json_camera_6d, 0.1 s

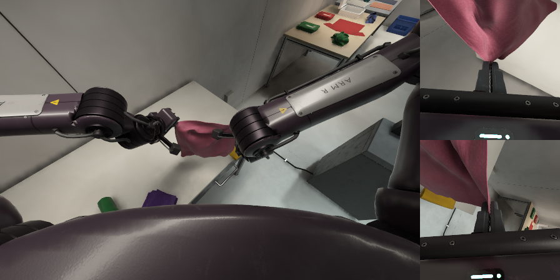R 105 -59 535, 0 -34 94, 0 -94 -34, 2. L -134 -62 533, 18 -21 96, -70 65 28, 2. Base. Head 0 58. Camera 1641, 0 -53 -85
{"right": {"position": [0.105, -0.059, 0.535], "rotation": [-1.000, 0.006, -0.001, -0.005, -0.939, -0.345], "gripper": 0.002}, "left": {"position": [-0.134, -0.062, 0.533], "rotation": [0.687, 0.726, 0.032, -0.704, 0.655, 0.275], "gripper": 0.002}, "base": [0.000, 0.000, 0.000], "head": [0.000, 1.014]}

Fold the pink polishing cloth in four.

{"right": {"position": [0.105, -0.060, 0.537], "rotation": [-1.000, 0.004, -0.002, -0.003, -0.939, -0.343], "gripper": 0.003}, "left": {"position": [-0.133, -0.064, 0.535], "rotation": [0.687, 0.726, 0.031, -0.704, 0.655, 0.275], "gripper": 0.003}, "base": [0.000, 0.000, 0.000], "head": [0.000, 1.012]}
